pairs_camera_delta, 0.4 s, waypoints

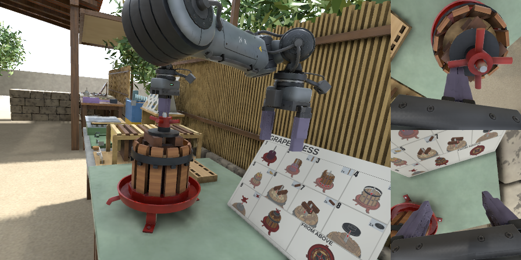R 199 24 526, -9 98 18, 35 20 -92, 94. L -106 -45 747, -9 98 17, -52 10 -85, 0. Base. Camera 396, 9 -98 -18

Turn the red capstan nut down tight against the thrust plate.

R: position x=+0 y=+0 z=+0 rotation rx=+0.0 ry=-0.1 rz=+0.0 | L: position x=+19 y=+1 z=-1 rotation rx=+0.0 ry=+0.0 rz=-0.1 grip=+5 | base forward=+0 left=+0 turn_left=+0.0
